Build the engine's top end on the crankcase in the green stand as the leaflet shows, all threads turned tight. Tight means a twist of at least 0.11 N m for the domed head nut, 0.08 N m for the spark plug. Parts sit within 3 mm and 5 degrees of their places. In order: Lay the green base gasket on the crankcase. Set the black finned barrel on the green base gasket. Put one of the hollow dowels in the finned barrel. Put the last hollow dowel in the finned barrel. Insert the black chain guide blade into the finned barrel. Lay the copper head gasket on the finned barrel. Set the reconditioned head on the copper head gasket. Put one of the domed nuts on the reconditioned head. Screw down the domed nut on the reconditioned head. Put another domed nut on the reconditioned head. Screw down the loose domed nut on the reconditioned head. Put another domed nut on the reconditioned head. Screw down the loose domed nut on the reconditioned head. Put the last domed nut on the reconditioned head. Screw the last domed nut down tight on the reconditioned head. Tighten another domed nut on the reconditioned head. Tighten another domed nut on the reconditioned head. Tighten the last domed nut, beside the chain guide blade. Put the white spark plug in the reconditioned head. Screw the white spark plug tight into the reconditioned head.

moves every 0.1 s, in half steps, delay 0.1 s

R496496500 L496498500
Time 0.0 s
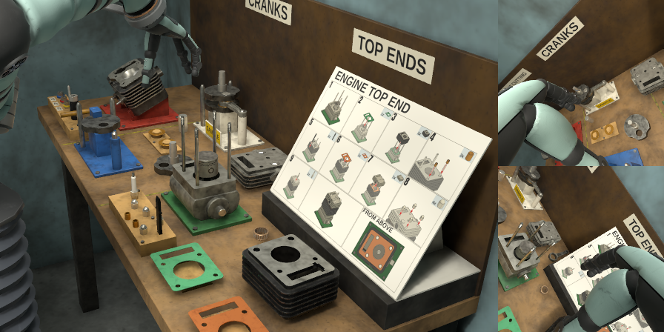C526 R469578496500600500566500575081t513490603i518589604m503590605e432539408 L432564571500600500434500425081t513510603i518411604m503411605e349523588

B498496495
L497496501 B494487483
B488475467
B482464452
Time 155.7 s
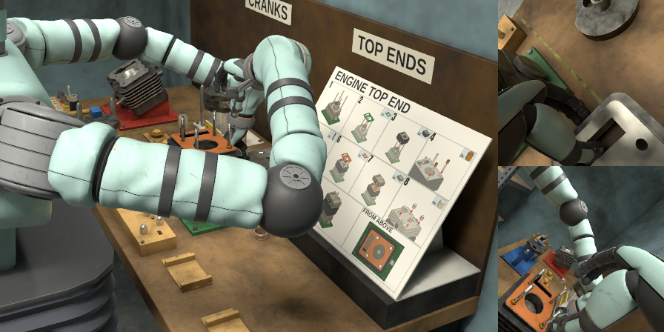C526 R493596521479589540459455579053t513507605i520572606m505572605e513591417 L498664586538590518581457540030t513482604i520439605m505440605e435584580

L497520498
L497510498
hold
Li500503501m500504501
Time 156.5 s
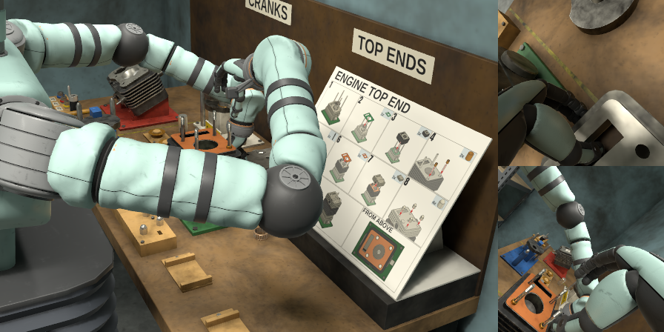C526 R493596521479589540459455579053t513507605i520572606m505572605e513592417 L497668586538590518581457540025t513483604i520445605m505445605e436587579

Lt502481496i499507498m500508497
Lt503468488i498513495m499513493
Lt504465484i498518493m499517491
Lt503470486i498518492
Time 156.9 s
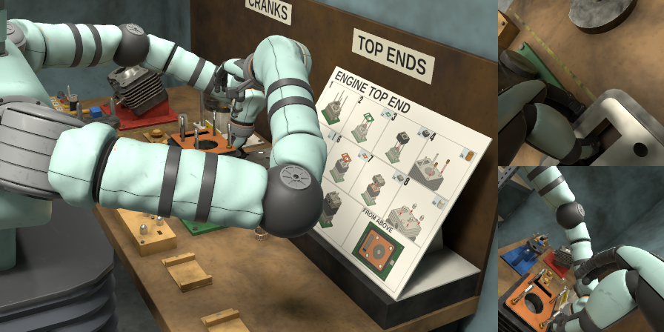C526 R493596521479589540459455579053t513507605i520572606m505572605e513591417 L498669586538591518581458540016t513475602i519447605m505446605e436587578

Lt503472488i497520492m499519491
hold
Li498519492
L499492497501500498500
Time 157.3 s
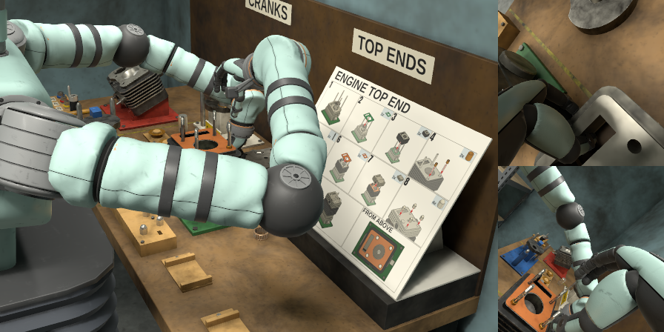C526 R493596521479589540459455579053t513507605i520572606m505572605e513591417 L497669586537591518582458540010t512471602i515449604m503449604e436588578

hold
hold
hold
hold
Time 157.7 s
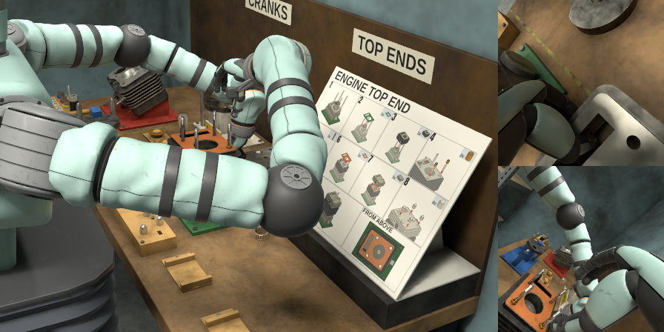C526 R493596521479589540459455579053t513507605i520572606m505572605e513591417 L497669586537591518582459540009t512471602i514449604m503449604e437588578

L499490497
L499488497
Lt503474488i503520491
L498490499
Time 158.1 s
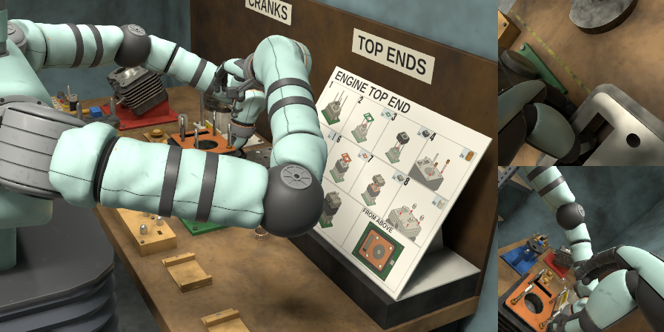C526 R493596521479589540459455579053t513507605i520572606m505572605e513591417 L498669585537591518582459540010t512471602i514448604m503449604e437587578

hold
hold
L497484498
L497476498t502475488i503521490
L497468498
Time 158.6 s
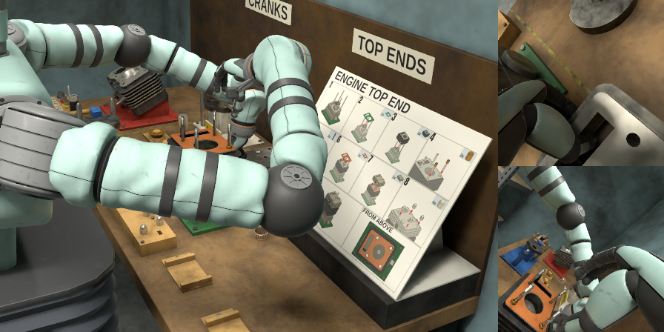C526 R493596521479589540459455579053t513507605i520572606m505572605e513591417 L498668586537591518582459540010t512471602i514448604m503449604e437587578

L498460496
L498456496t499476489
L495450497
L496460495
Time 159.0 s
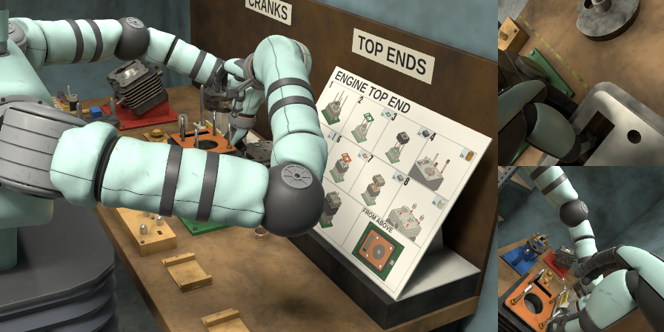C526 R493596521479589540459455579053t513507605i520572606m505572605e513591417 L498663586536592517582460541009t513470602i516448604m503450604e436583579

hold
hold
L500468500507500493500
L502444501509500489500
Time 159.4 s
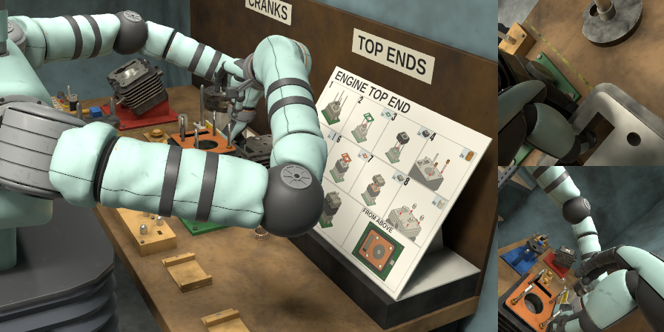C526 R493596521479589540459455579053t513507605i520572606m505572605e513591417 L497659585536592517582460540009t512470602i516448604m503449604e435581580

L503424499509500489500
L501416498508500491500t499477489m501517490
L499408497
L498406496
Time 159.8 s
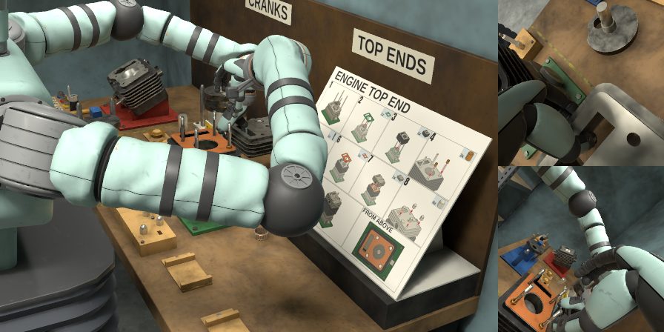C526 R493596521479589540459455579053t513507605i520572606m505572605e513591417 L498646586539589521581455539009t512470602i516448604m503449604e433572583

L496404495
L493404496503502495500
L486406491503510495500
L477414488503520495500t499477490
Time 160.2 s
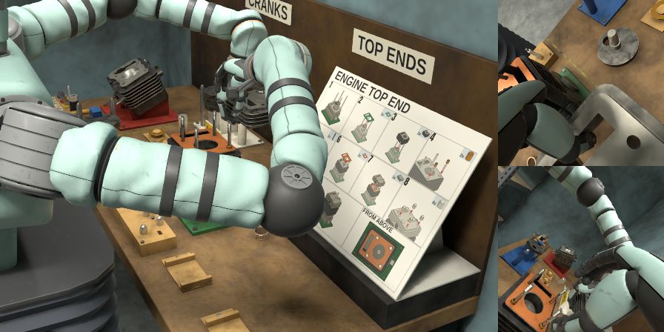C526 R493597521479589540459455579053t513507605i520572606m505572605e513591417 L498627586540589521581455538009t511470602i516448604m504449604e430561583

L469428485503530495500
L466440486503534495500
L466450486502536497500
L466460486502536497500
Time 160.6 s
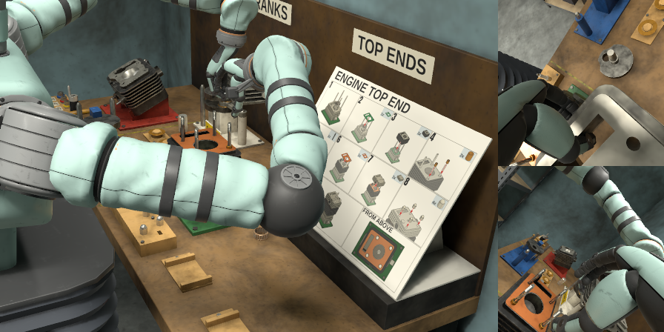C526 R493596521479589540459455579053t513507605i520572606m505572605e513591417 L493613584544589513587455521009t510470602i516448604m504449604e423552585

L469474485500536496500
L471484486500536496500
L472488487502536494500
L474490486502536494500
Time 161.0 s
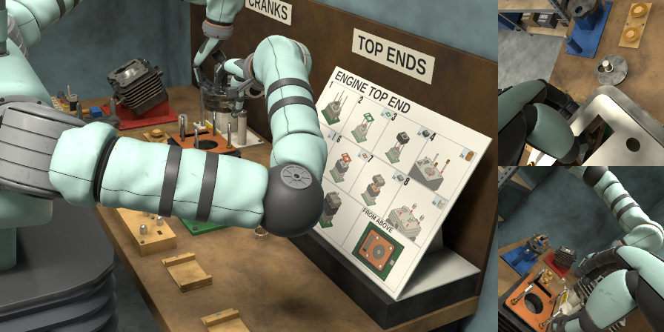C526 R493596521479589540459455579053t513507605i520572606m505572605e513591417 L486609581545589500589455496009t510470602i516448604m504449604e417547587

L474490486500536496500
L475490487500534496500
L478488486500534496500
L479488484500536496500
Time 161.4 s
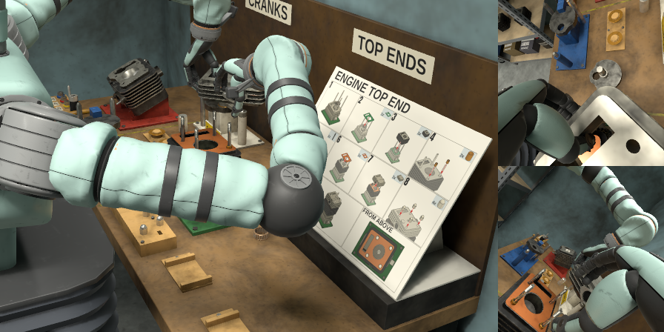C526 R493596521479589540459455579053t513507605i520572606m505572605e513591417 L481610578543589489585456471009t510470602i516448604m504449604e412546588

L481488485498536496500
L481490485497534493500
L481490485497534493500
L484488485498536496500
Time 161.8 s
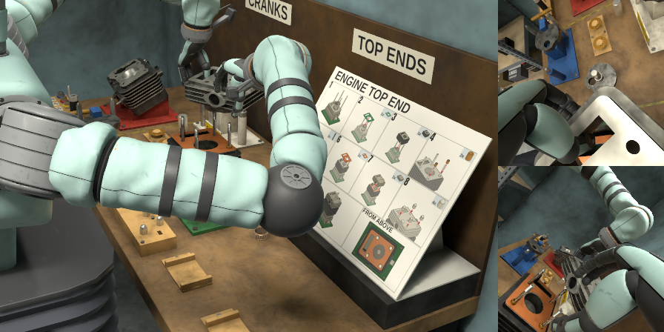C526 R493596521479589540459455579053t513507605i520572606m505572605e513591417 L477610575539590478574456449009t510470602i516448604m504449604e408545589

L485488483498536496500
L486488481497534493500
L488490481496534495500
R496496500 L488490481495536497500
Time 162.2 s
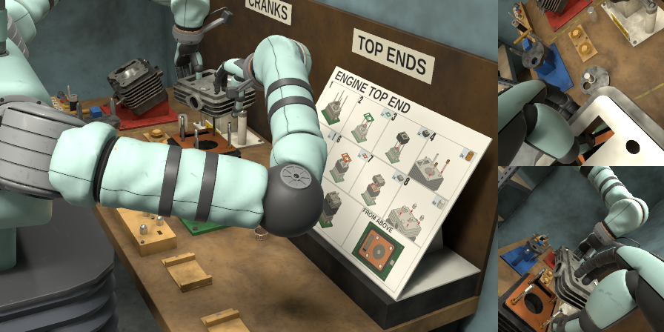C526 R493596521479589540459455579053t513507605i520572606m505572605e513591417 L474610571532590469557456431009t509470602i516448604m504449604e405544590

R493496512 L488492481495534497500t501478491m500518490
R488496526 L489492479496532495500
R485496535 L492492483496526495500
R484496537 L493492489495516497500
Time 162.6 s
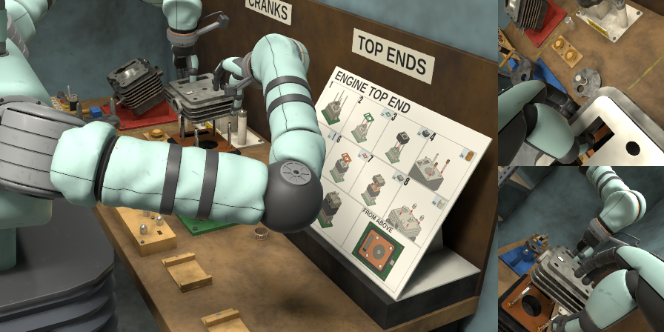C526 R492596524479589540459455579053t513507605i520572606m505572605e513591420 L472610567523590462537456418009t509471602i516449604m506449604e403544590

R486496534 L494490494496508500500m498519489
R488496526 L497490498494502498500
R493496512
L498488496494500498500t504478491i500520491
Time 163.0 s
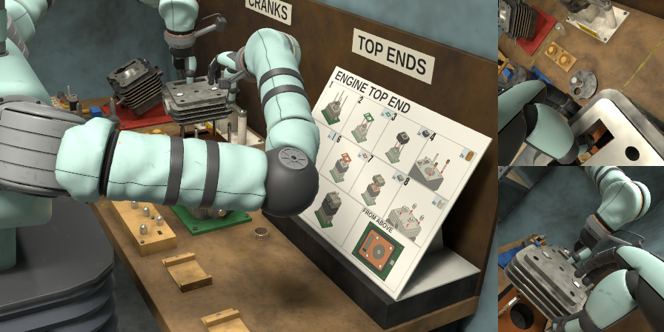C526 R489596532479589540459455579053t513507605i520572606m505572605e512591428 L472611566520590460530456415009t508471602i516449604m505449604e403544590

R498496496
hold
Li498518492
L497490498494500498500i498517493
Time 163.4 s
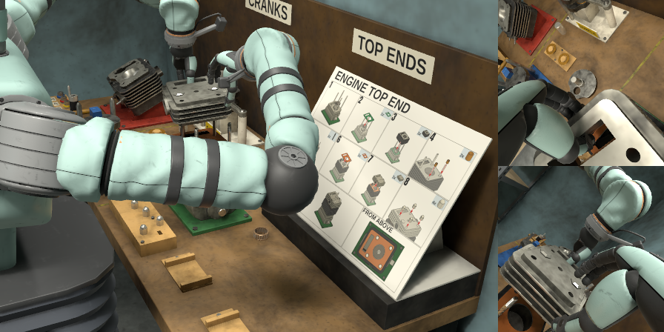C526 R489596533479589540459455579053t513506605i520572606m505572605e512590429 L472611566519590460530456416009t509471602i519449604m506449604e403544590

R496496495
Re502496497 Lt504480492i496514494
R497494493 Lt504481493i495512495m498517491e508494495
Lt505482494m498516492
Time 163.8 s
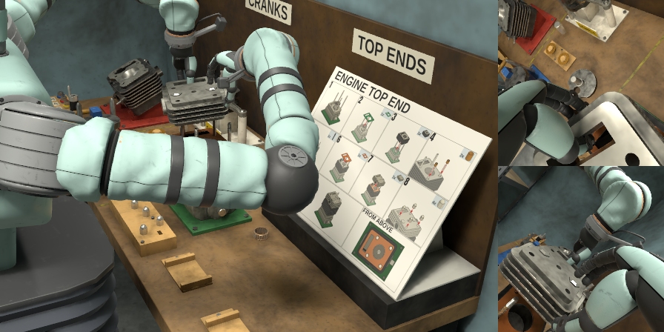C526 R489596533479589540459455579053t513507605i520572606m505572605e513590428 L472611566519589459530455416009t509471602i523450604m506448604e403544590

Lt505483494i497514494m497519490
hold
R491500499502504501500 Lt504482493i496516493m500518490
R480506502502510501500 Lt503480492m499519489
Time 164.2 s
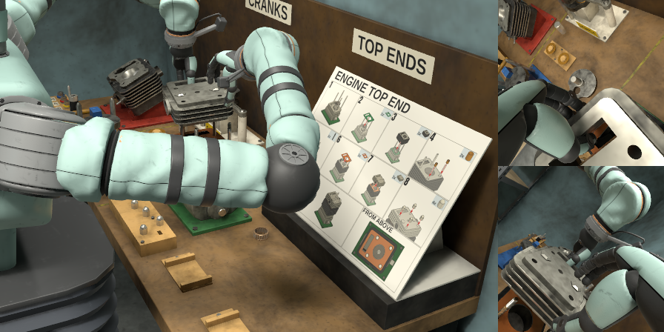C526 R489596532479589540459455579053t513506605i520572606m505572605e513589428 L472611566519589460530455416010t511471602i522448604m505448604e403544590

R472512503500518500500 Lt503479492i495517493m497521488
R462516507500524500500 Lt504478491i496518492m497522487
R460516508500524500500 Lt505478491i497519491m498521488
R461514506500520500500 Lm499520489
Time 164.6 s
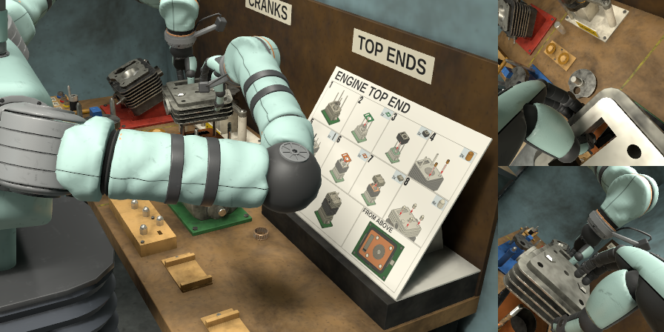C526 R484600534484589543469455584053t513506605i520572606m505572605e513588427 L472611566519589459530455416010t511470602i520448604m505448604e403544590

R471510508500514500500 Li494516493
R482502510500508500500 Lt504479492i492511496m499518491
R491498511 Lt505481493i492512495m499517491
R495496511 Lt505482493i494515493m500518490
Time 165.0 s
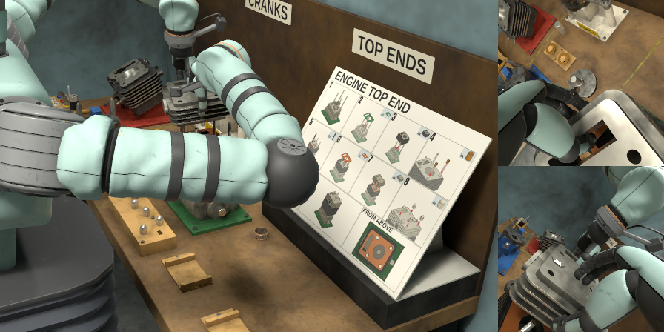C526 R478602537489589544479455587053t513506605i520572606m505572605e513589430 L472611566519589459530455416010t511471602i524449604m504448604e403544590

R496496507 Li495518492m502517491
Rt500502500 Lt502481492i496520491m501518490
Rt500504500 Lt502479492i496521491m499520489
Rt500505500 Lt502479491i495520491m497521487
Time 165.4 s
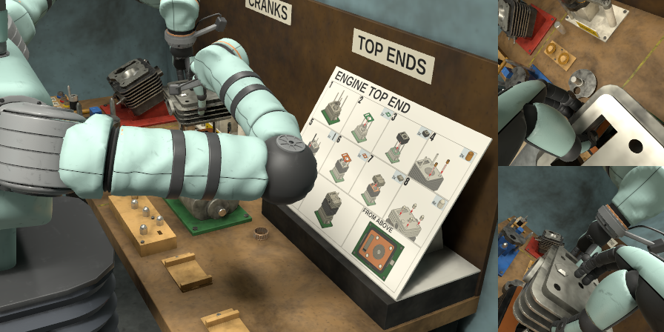C526 R478602539489589544479455587056t513503605i520572606m505572605e512589432 L472611566519589459530455416010t514470602i522448604m507448604e403544590

Rt500505500 Lt502480492i494518492
R499498497500498500500t500506500 L498490496494498501500i499522490m498520489
R504500500498494503500t501506500 L498492496493492503500i500523489
R512500500498490506500t501506500 L499496494491488504500
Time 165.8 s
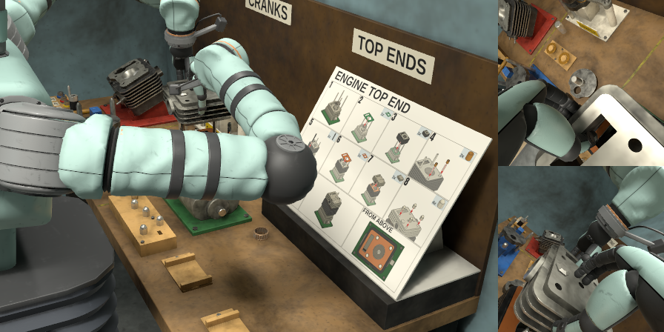C526 R478602539489589543479455587055t512504604i520572606m505572605e512589432 L472611566519589459531455416010t513470602i517447604m505448604e403544590

R513502501497486508500t501507500 L499500494490486505500i497522490m498521488
R513502501496486507500 L499498494490486505500i496520491
R511500502497488505500t501508500 L499496494491490504500t501480492i495519492
R504498500498492503500 L497494493493494500500t501481493m500520489
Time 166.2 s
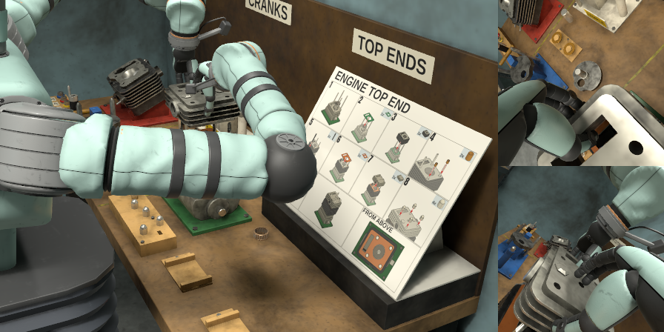C526 R481604540480590539473457586055t512505604i520572606m505572605e512588433 L472612566518589458541454421009t514470602i521448604m505448604e405545590

Lt501481492i497522490
Rt502508500 Lt502480492i499523489
Rt502509500
R498496496 L499488494t501481492i495520491m502519489
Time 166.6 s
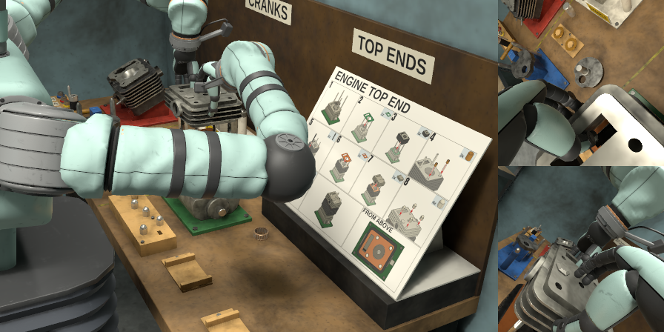C526 R481604540478590537471457586055t512505604i520572606m505572605e512589434 L472613566518588457544454423009t513470602i521448604m503448604e406545590

R498498496503500499500
R495500497505502496500t501509500 L500490496499500494500t501482493i494516494m502519490
R495500497506502494500t500510500 L499492494500502493500t501482493i491512495m502518490
R493500496503502495500 L497492493498502492500t501483494i491516493
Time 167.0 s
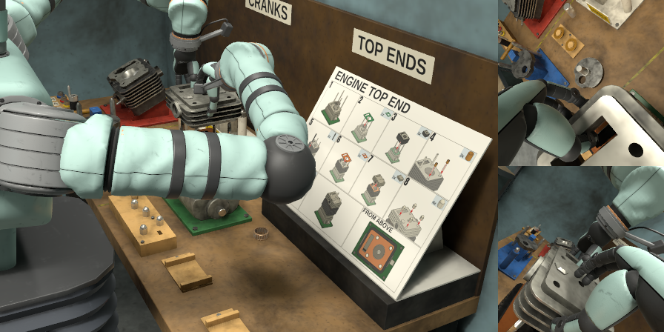C526 R482604540479590538471457585054t514505604i520572606m505572605e512589433 L472613566519589458544454423010t513470602i526449604m502448604e406545590

R492500497502502497500t500510500 L499492494498502492500t501484495i494519492
R494498498 Lt502482493i495522490
R497496498503500499500 Lt502480492i496523489m505519489
R497496498t501511500 Lt502481492i494522490
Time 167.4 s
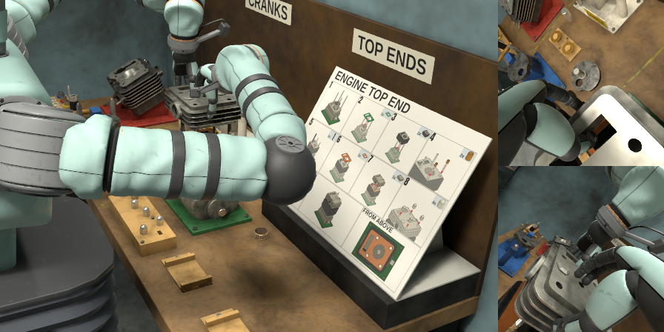C526 R481605540482590540470456585054t512505604i520572606m505572605e512589433 L472614566521589459541454421010t513470602i522447605m499448604e405545590

Li495523489m503520488
R495498497 L496492495t502481492
R494502498501498498500 L496496495496498495500
R496506500502498497500 L497498493t501483493i495522489m498520489
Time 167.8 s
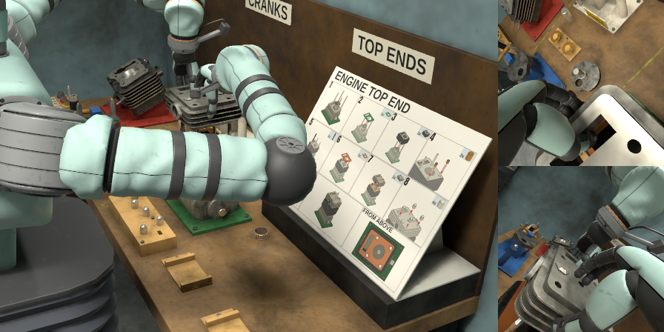C526 R481605540482590540470456585053t513506604i520572606m505572605e512589433 L472614566521589459541454421009t513469602i521447605m506448604e405545590

R497508498 L499500494498500496500
R497510498 L499500494t501484494i496521490m498519490
R496510500 L499500494
R496504500 L499498494
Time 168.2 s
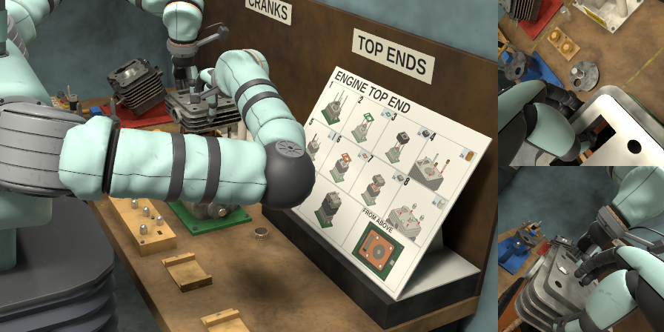C526 R481607540483590540469456584053t513506604i520572606m505572605e512591433 L472616566523589460541454421009t512470602i520448604m505448604e405546591

Lt502481493i500524489m498520489
Rt501511500
hold
hold
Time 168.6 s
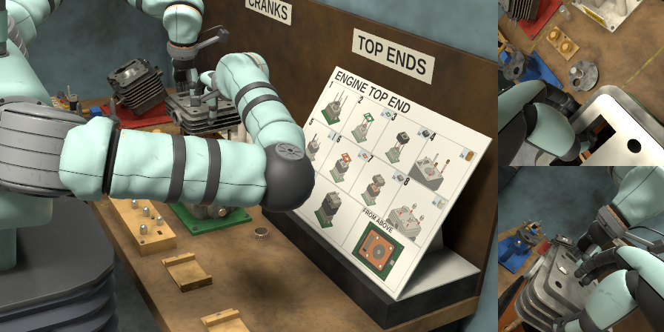C526 R481608540483590540469456584053t513506604i520572606m505572605e512592433 L472617566523589460541454421009t513470602i518448604m506448604e405547591

R497510498 L499502494
R496522500501500503500 L499516494496500500500t501482493i497522489e514504497
R496526500 L498520496e517508496
R497524498 L499514494e513512499
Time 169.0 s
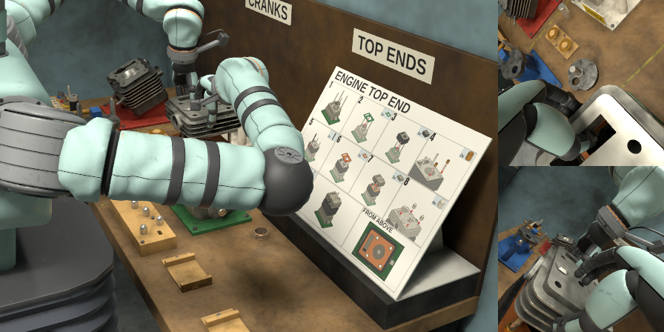C526 R481611540483590540469456585053t513506605i520572606m505572605e511593432 L472620566522589460541454421009t513470602i520448604m506448604e406547591

R496516500 L498506496t501483494i496521491m498519490e507510500
L498494496495502497500t501484494i496519492e504510500
Li497521490
hold
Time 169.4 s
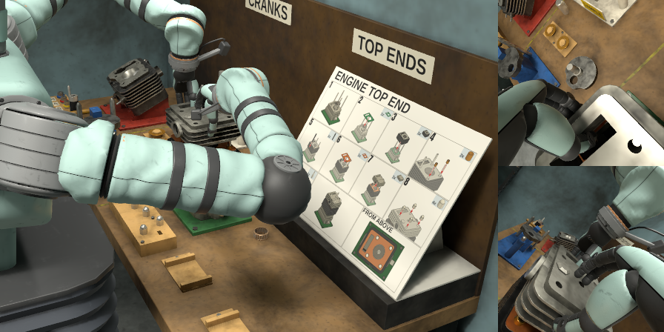C526 R481615540482590540469456585053t512506605i520572606m505572605e511596432 L472623566521589459542454421010t513470602i520447605m505448604e407549591

Rt501508500i500504500m500503500 Lt501485494i494518492m499518490
R498496496t501507500 L499490494t501484494i497522490m500519490
R499492490t501506500 Lt502481493i498524489m499520489
R506474475 Lt502480492i497524488
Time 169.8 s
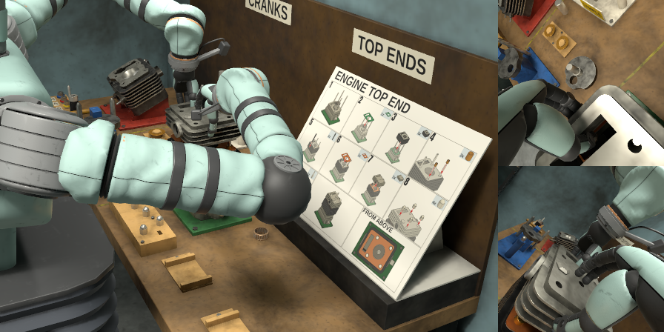C526 R482615540482590540469456585055t512507605i520575606m505574605e511596432 L472624566521589459541454421010t512470602i519447604m506448604e407549591

R512458465t501504500
R514458464t500497500
R510466469t500493500
R505478482t500493500
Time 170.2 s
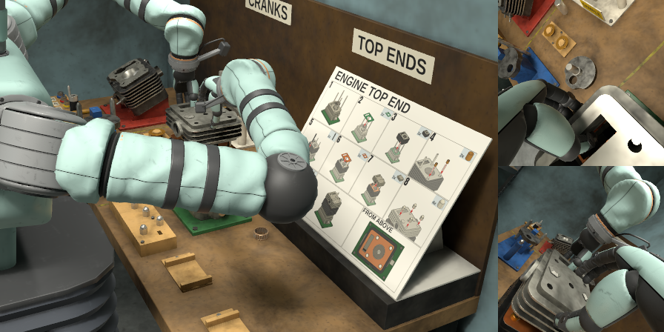C526 R484608534482590541470456584052t513511605i520575606m505575605e512592426 L472624566521589459541454421009t512470602i519448604m504449604e407549591

Rt500495500
Lt502481493i497522489
hold
hold
L497496498
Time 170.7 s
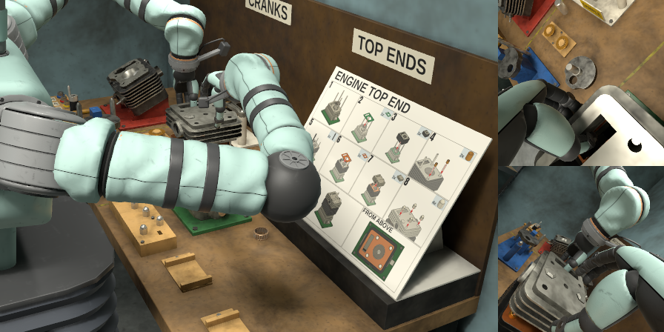C526 R485606532482590540470456584059t513504605i520575606m505575605e513591425 L472624566521589459541454421010t512470602i519448604m504448604e407549591

L497502498
L497504498498500496500
R498496496 L497504498
L497500498
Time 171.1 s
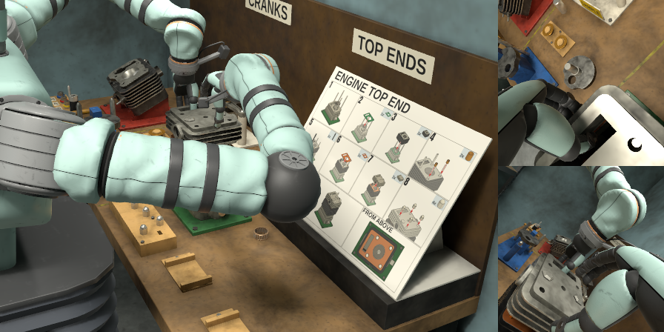C526 R485606532482590540470456584059t513504605i520575606m505575605e513591425 L472626566522589460541454421009t512470602i518448604m504449604e408550591

L498496499
L498494496i498523488
L498494496
hold
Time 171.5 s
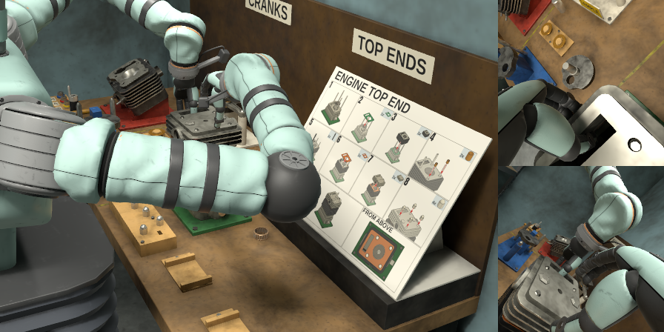C526 R485606532482590540470456584059t513504605i520575606m505575605e513591425 L472628566522589460541454421009t512470602i518448604m504449604e408551591

hold
hold
L497488498499502497500
L498486499502502497500
L497488501m500517490
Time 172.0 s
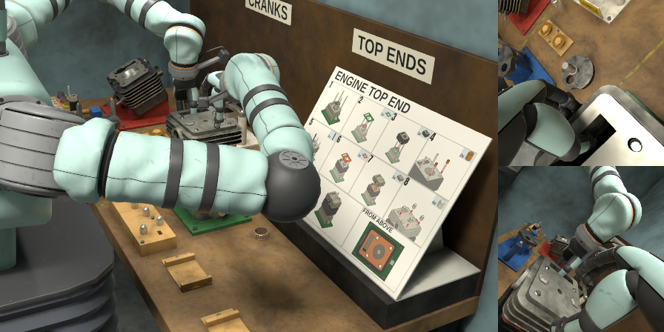C526 R485606532482590540470456584059t513504605i520575606m505575605e513591425 L472628566522589460540455420009t512471602i519449604m504449604e408551591

L496492500
L493492500
L493492500
L494492498t500481493i497521490
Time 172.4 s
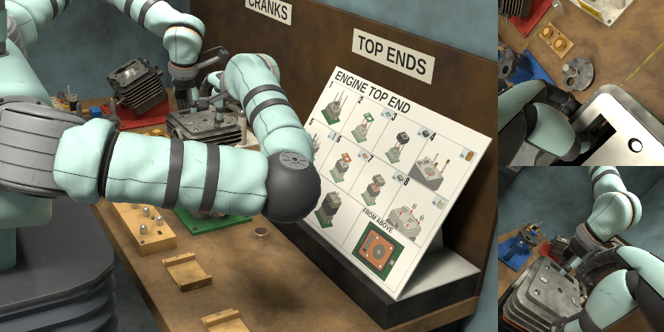C526 R485606532482590541470456584059t513504605i520575606m505575605e513591425 L472628566522590461540456420009t513471603i519449604m507450604e408551591

L495492497
L497492498t500483493i497520490m497516491
L500492500498502496500t500484494i496518491m496515492
hold
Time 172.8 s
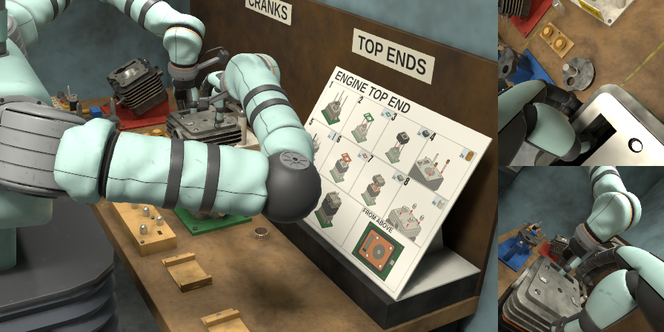C526 R485606532482590540470456584059t513504605i520575606m505575605e513591425 L472628566522590461540456420009t513471603i520450604m506450603e408551591

L498492496t502480493i497520490m503515492
Lt502478491i497521489m504516491
hold
Li496520490
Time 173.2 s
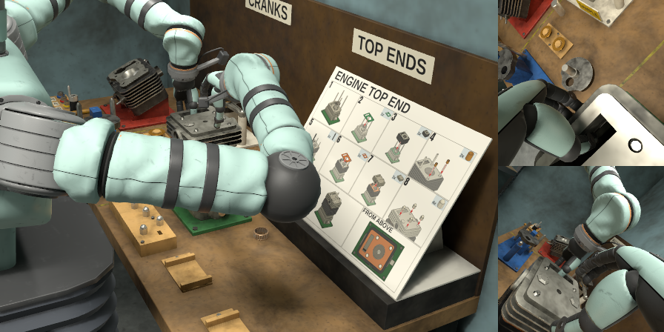C526 R485606532482590540470456584059t513504605i520575606m505575605e513591425 L472628566522590462539456419008t513471603i521450604m505450603e409551591

L498490499t500480492m497515491
L498490499497500498500t500482494m497515492
L497490498497500501500
L497490498496500502500
